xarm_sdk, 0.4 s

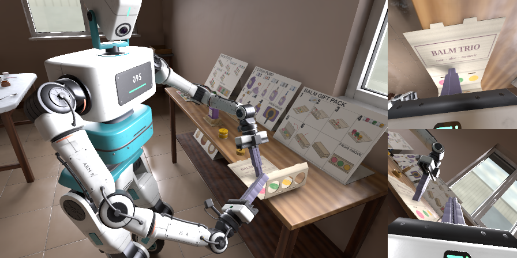R 576 42 110, 40 83 38, 52 -55 66, 1. L 559 185 19, 37 -36 -86, 72 70 1, 0. Base. Camera 572 -641 628, -30 83 -46, 94 34 1
right.set_servo_cartesian([576.4, 41.5, 109.8, 60.1, -40.7, 174.9])
right.set_gripper_position(9)
left.set_servo_cartesian([559.3, 185.3, 18.5, 179.2, 31.2, 133.8])
left.set_gripper_position(0)
base.move(0.0, 0.0, 0.0)

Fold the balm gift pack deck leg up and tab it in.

right.set_servo_cartesian([566.9, 53.2, 105.7, 76.0, -23.3, 166.4])
right.set_gripper_position(1)
left.set_servo_cartesian([554.1, 184.8, 8.1, 180.1, 30.0, 134.1])
base.move(0.1, 0.0, 0.0)
